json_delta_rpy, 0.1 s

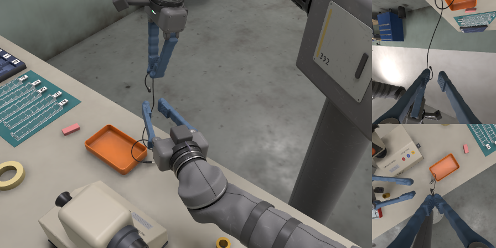R 505 -127 293, 21 3 -98, 14 -99 0, 0. L 532 -54 252, 7 -100 -4, 99 7 15, 20. Camera 662 504 781, -24 -66 -71, -94 35 -1

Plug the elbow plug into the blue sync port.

{"left": {"position": {"x": -0.5, "y": -0.3, "z": 0.3}, "rotation": {"roll": -0.2, "pitch": 0.0, "yaw": -0.3}}}
